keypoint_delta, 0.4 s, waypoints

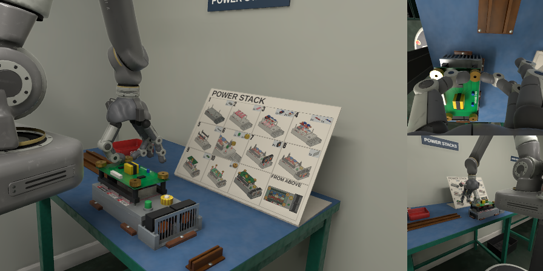R -192 289 858, 0 100 0, 72 0 69, 19, tips 0 -22 157, 30 94 176, 0 20 160, -30 95 176. Base. Camera 391, 1 24 97, 100 -6 0

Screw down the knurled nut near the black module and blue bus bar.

R500500500493500494506500506t500495499i500504498m500504499r500504498 B500500500
